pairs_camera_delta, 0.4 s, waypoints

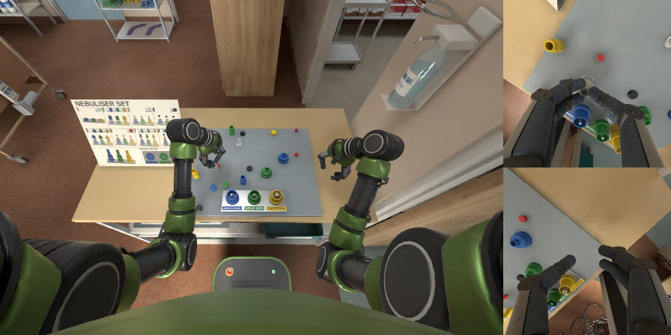R 287 11 735, 0 50 87, 70 62 -35, 34, tips 0 -26 145, 12 25 147, -12 25 146. L -151 -24 797, -5 52 85, 81 -49 34, 3, tips 0 10 144, 12 -11 147, -12 -10 146. Base. Head 0 60. Camera 1631, 0 -50 -87

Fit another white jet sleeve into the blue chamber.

R: position x=+0 y=+0 z=+0 grip=+1 thumb thumb_x=+0 thumb_y=-1 thumb_z=+1 index index_x=+0 index_y=+0 index_z=+0 middle middle_x=+0 middle_y=+0 middle_z=+1 | L: position x=+59 y=+75 z=-45 rotation rx=-0.7 ry=-0.7 rz=+0.5 grip=-3 thumb thumb_x=+0 thumb_y=-6 thumb_z=-2 index index_x=+0 index_y=+6 index_z=-2 middle middle_x=+0 middle_y=+6 middle_z=-2 | base forward=+0 left=+0 turn_left=+0.0 | head pan=-0.1 tilt=+0.0
